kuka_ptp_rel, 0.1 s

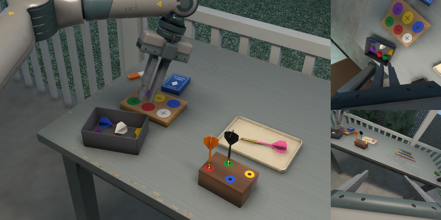R joints 57 29 -34 117 -111 80 -5, 638 -34 228, 41 70 -58, 90 -40 15, 128. L joints -30 99 27 76 -70 111 99, 379 688 150, -34 -25 -91, 88 25 -40, 15. Torso joints 619. Camera 446 -143 741, -2 79 -61, 100 2 0

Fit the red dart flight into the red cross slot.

L: PTP_REL {A1 -3.36, A2 3.71, A3 -4.13, A4 -2.09, A5 3.77, A6 -1.73, A7 3.15}
